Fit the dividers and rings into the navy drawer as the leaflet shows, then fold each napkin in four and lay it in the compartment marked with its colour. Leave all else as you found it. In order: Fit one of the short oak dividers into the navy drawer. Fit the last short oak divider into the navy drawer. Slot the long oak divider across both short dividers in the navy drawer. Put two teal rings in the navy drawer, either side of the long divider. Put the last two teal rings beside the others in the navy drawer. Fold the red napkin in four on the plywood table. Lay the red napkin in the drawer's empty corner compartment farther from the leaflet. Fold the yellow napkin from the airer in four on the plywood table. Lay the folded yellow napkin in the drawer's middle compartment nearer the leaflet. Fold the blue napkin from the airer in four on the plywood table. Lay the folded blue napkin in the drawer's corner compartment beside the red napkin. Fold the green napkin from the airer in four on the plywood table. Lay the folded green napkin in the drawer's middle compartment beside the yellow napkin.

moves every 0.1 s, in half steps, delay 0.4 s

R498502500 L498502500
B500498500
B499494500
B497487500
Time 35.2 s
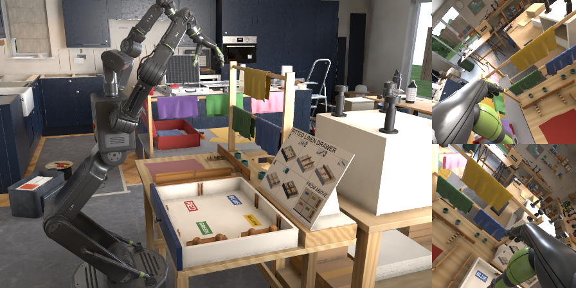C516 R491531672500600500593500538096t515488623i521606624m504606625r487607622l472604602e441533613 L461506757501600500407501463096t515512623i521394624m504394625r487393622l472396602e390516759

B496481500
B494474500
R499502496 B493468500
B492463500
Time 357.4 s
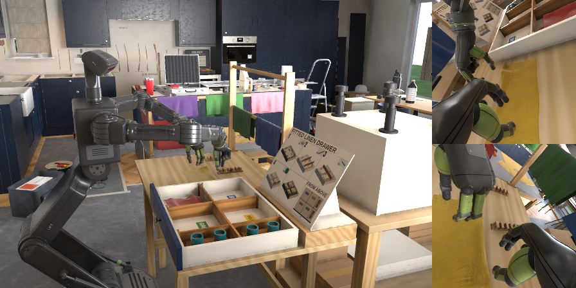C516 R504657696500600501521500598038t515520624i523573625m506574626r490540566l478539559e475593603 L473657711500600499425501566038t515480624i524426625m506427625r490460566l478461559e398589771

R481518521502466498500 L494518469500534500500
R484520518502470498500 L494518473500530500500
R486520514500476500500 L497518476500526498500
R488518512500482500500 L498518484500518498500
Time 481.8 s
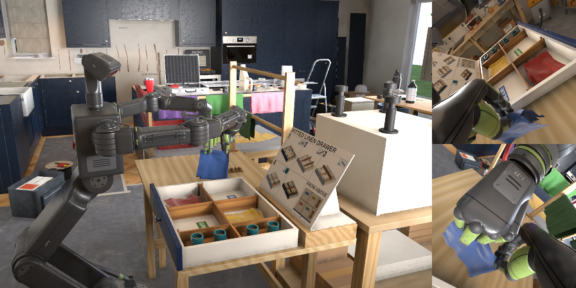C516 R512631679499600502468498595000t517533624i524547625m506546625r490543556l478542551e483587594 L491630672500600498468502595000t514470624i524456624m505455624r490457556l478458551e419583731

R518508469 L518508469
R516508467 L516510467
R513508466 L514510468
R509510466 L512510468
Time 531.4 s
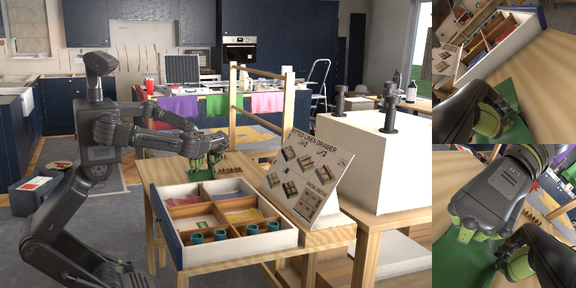C516 R496665710499600502471498596000t516532623i524546624m504545624r490543556l478542551e473607620 L472664703500600499471502596000t515469624i524455624m504456624r490457556l478459551e406598765

hold
hold
hold
R498492498 L498492498
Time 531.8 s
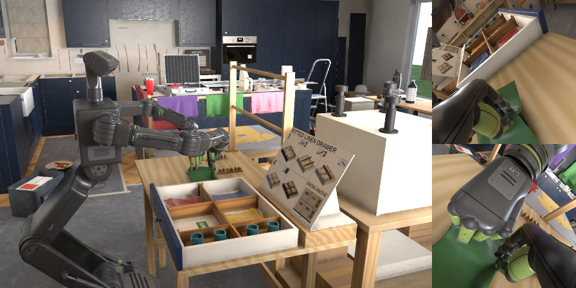C516 R496662710499600502471498596000t516532623i524546624m504545624r490543556l478542551e473605620 L472661703500600498471502596000t515469624i524455624m504456624r490457556l478459551e406596765

R498480498 L498480498
R498468498 L498468498e497476505
R498462498 L495462497e497474505
R496452499 L495452497e497470505
R496446499 L495446497e497470505
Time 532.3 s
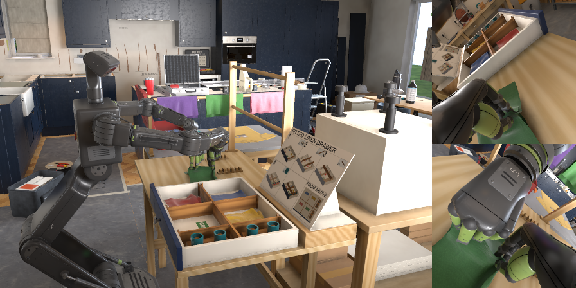C516 R495660710499600502471498596000t516532623i524546624m504545624r490543556l478542551e474604620 L472659703500600499471501596000t515469624i524455624m504456624r490457556l478459551e406595766

R496440499 L496444499e494468503
R493442497 L495442497
R491444495e505462495 L491444495
R489444493 L487446494
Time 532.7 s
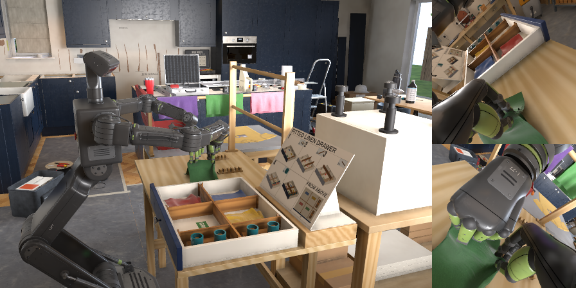C516 R495648709499600502471498596000t516532623i524546624m504545624r490543556l478542551e475599618 L472648703500600499471501596000t515469624i524455624m504456624r490457556l478459551e405589767

R483448492 L481448493
R476450489500498500500 L476450487498498500500
R470454486 L471454484e487470506
R467454484500498500500 L467456482e485466506
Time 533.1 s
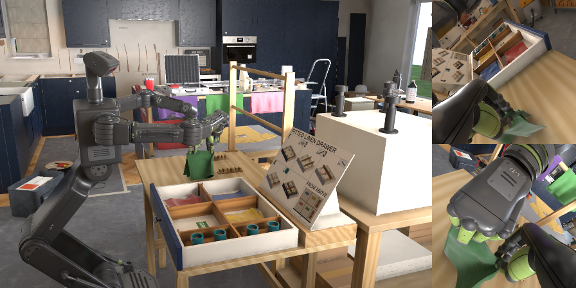C516 R494637709499600502471498596000t516532623i524546624m504545624r490543556l478542551e476592616 L470637702500600499470501596000t515469624i524455624m504456624r490457556l478459551e403583767

R463458483 L465458481
R463462481 L461462481500498500500
R459468480500498500500 L459466480
R455470480 L456470478
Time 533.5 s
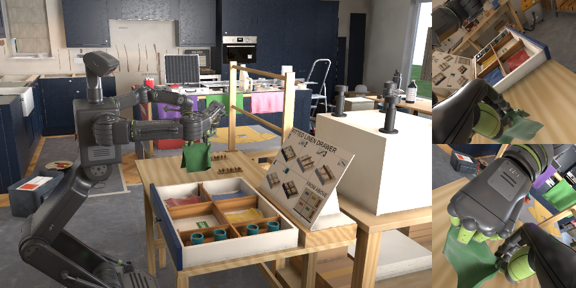C516 R487625706500600502470498595000t516532623i524546624m504545624r490543556l478542551e476586612 L464625699501600498470502595000t515469624i524455624m504456624r490457556l478459551e400577769

R452478478 L452478475
R450484477 L450486475
R450488477e498482474 L450490477e480480505
R455490480 L454492478500498502500
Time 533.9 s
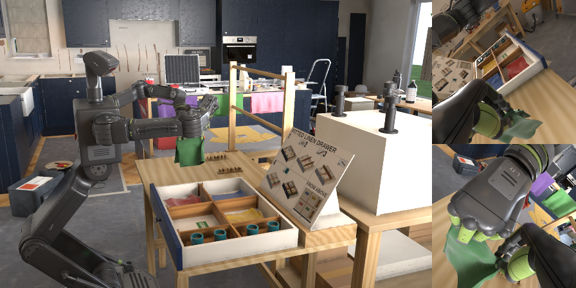C516 R478618702500600502469498595000t516532623i524546624m504545624r490543556l478542551e477582606 L455618694501600498469502595000t515469624i524455624m504456624r490457556l478459551e396572771

R465494485 L465494483
R474498490 L474496488
R482498490 L480498491
R485498492500498500500 L485498492
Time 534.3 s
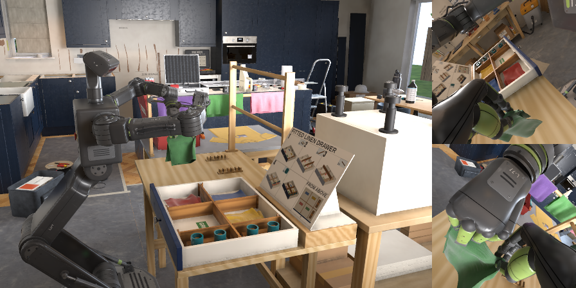C516 R469616697500600502469498595000t516532623i524546624m504545624r490543556l478542551e476579600 L446616690501600498468502595000t515469624i524455624m504456624r490457556l478459551e392568772

hold
L495500497
hold
L498502498
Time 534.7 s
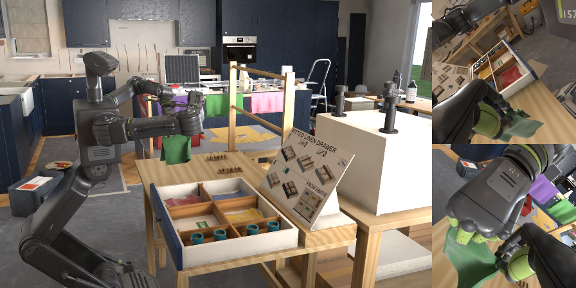C516 R465615695500600502468498595000t516532623i524546624m504545624r490543556l478542551e476578598 L442615688500600499468501595000t515469624i524455624m504456624r490457556l478459551e391567772

hold
hold
B500498500
B498490500
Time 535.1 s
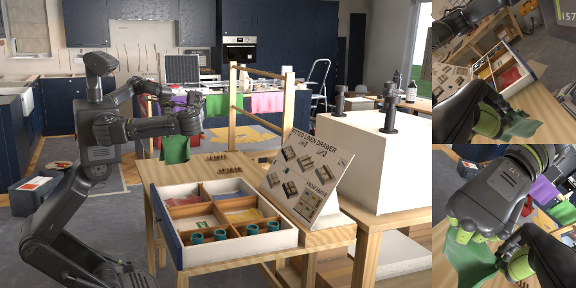C516 R465615695500600502468498595000t516532623i524546624m504545624r490543556l478542551e476578598 L442615688500600498468502595000t515469624i524455624m504456624r490457556l478459551e391567772

B496479500
R499500492 B494469500
B493459499
B491451499
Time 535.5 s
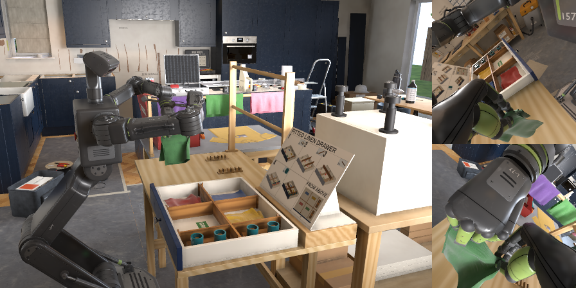C516 R465615695500600501468498595000t516532623i524546624m504545624r490543556l478542551e477578597 L442615687500600498468502595000t515469624i524455624m504456624r490457556l478459551e391567770

B490444500
B489440500
B488437499
B488437499
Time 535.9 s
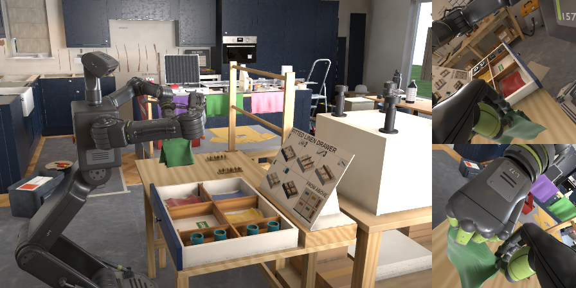C516 R469615678500600502468498595000t516532623i524546624m504545624r490543556l478542551e480578580 L446615670500600498468502595000t515469624i524455624m504456624r490457556l478459551e395567754

B488438499
B489440500
B490445499
B491451499
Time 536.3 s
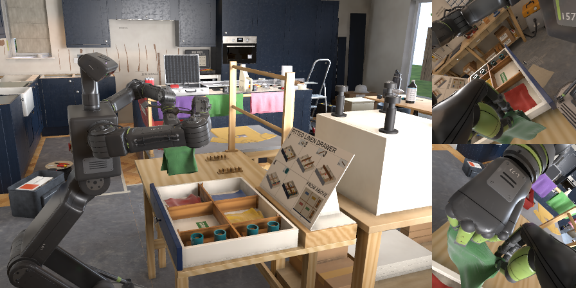C516 R474615651500600502468498595000t516532623i524546624m504545624r490543556l478542551e485578554 L451615643500600498468502595000t515469624i524455624m504456624r490457556l478459551e401567728

B493460500
B495470500
B496481500
B498491500
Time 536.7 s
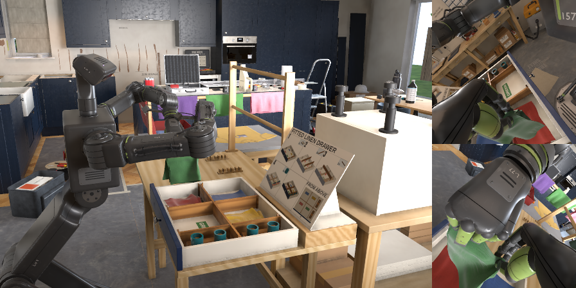C516 R480615626499600502469498595000t516532623i524546624m504545624r490543556l478542551e490578530 L457615618500600499468501595000t515469624i524455624m504456624r490457556l478459551e406567704

hold
hold
hold
hold
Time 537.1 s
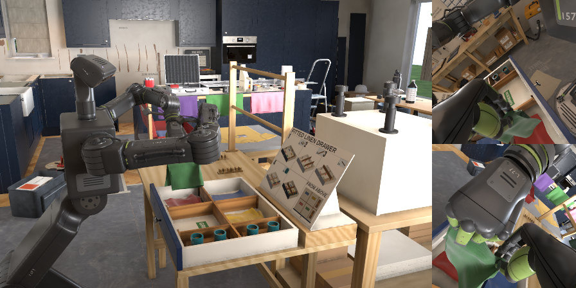C516 R481615617500600502468498595000t516532623i524546624m504545624r490543556l478542551e492578520 L458615609500600499468501595000t515469624i524455624m504456624r490457556l478459551e408567694

hold
hold
hold
hold
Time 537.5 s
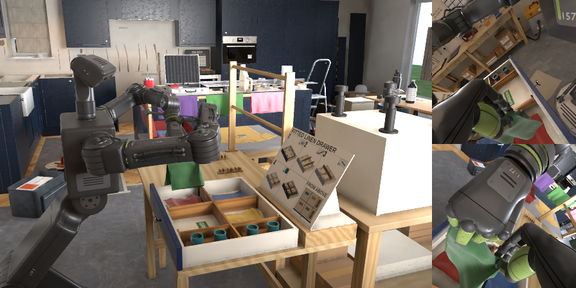C516 R481615618500600502468498595000t516532623i524546624m504545624r490543556l478542551e492578521 L458615610500600498468501595000t515469624i524455624m504456624r490457556l478459551e408567695

hold
hold
hold
hold
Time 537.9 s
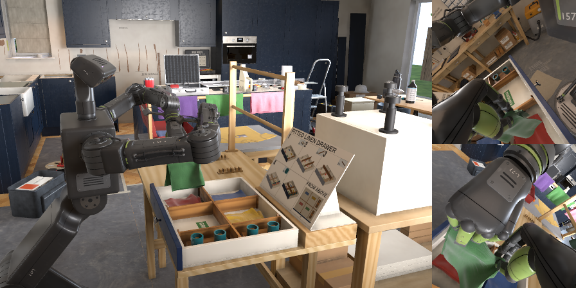C516 R481615618500600502468498595000t516532623i524546624m504545624r490543556l478542551e492578521 L458615610500600498468502595000t515469624i524455624m504456624r490457556l478459551e408567695

hold
hold
hold
hold
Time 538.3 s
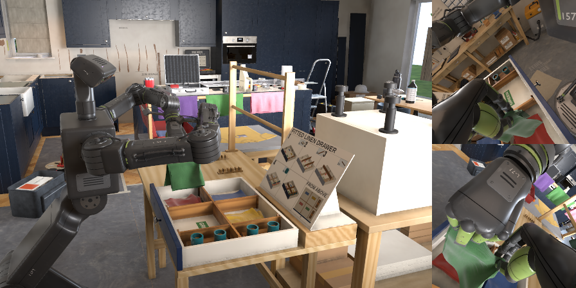C516 R481615618500600502468498595000t516532623i524546624m504545624r490543556l478542551e492578521 L458615610500600498468502595000t515469624i524455624m504456624r490457556l478459551e408567695

hold
hold
hold
hold
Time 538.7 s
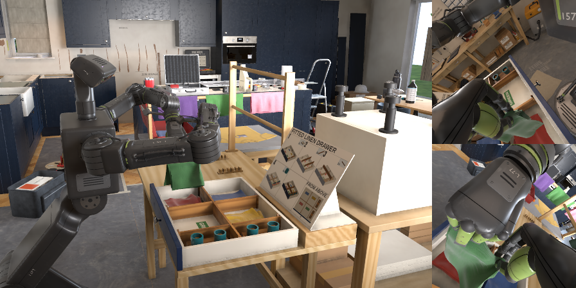C516 R481615618500600502468498595000t516532623i524546624m504545624r490543556l478542551e492578521 L458615610500600498468502595000t515469624i524455624m504456624r490457556l478459551e408567695

hold
hold
hold
hold
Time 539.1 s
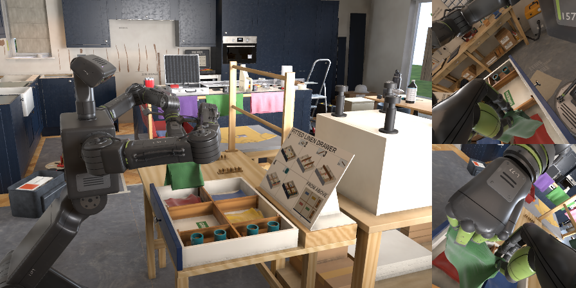C516 R481615618500600502468498595000t516532623i524546624m504545624r490543556l478542551e492578521 L458615610500600498468502595000t515469624i524455624m504456624r490457556l478459551e408567695

hold
hold
R498508500502500502500 L498508500
R498518500506500501500 L496518503
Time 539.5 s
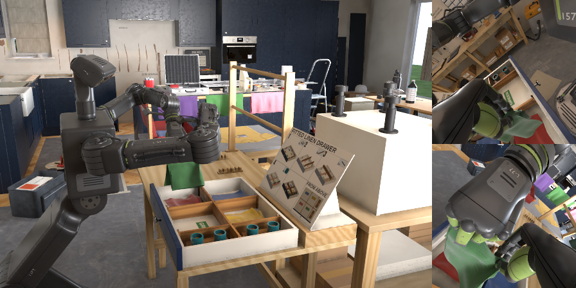C516 R481615618500600502468498595000t516532623i524546624m504545624r490543556l478542551e492578521 L458615610500600498468502595000t515469624i524455624m504456624r490457556l478459551e408567695

R498528500510500503500 L496528503
R496534501513500504500 L496534503
R498538500515500504500 L494538503
R498540500515500504500 L494538503
R498540498513500504500 L496538503
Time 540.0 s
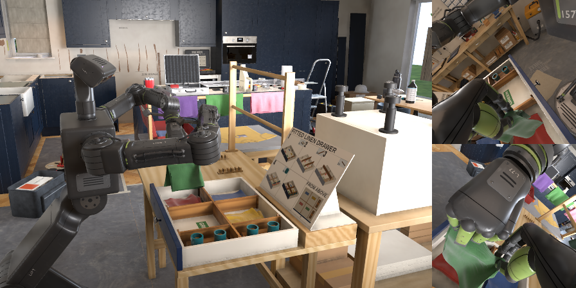C516 R481618618499600505468495595000t516532623i524546624m504545624r490543556l478542551e492582519 L458617611500600498468502595000t515469624i524455624m504456624r490457556l478459551e408569695

R498540498510500503500 L498540498
R501538494508500503500 L499538496e508508497
R503534490507500503500 L501536492
R503526481504500501500e495514477 L504526483
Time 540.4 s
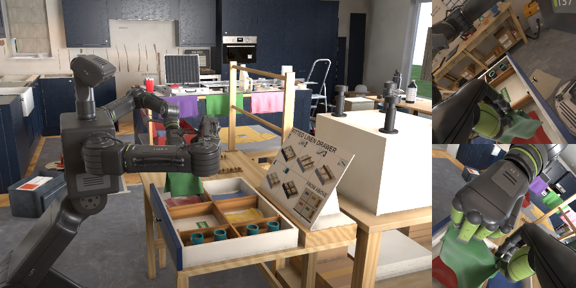C516 R481626619495599516469483594000t516532623i524546624m504545624r490543556l478542551e492590515 L458626611500600498468502595000t515469624i524455624m504456624r490457556l478459551e408573696

R507518475e494506473 L506518473
R510510468502500500500e492506469 L507510467
R511508462e491504465 L509508464
R511506462 L511506464
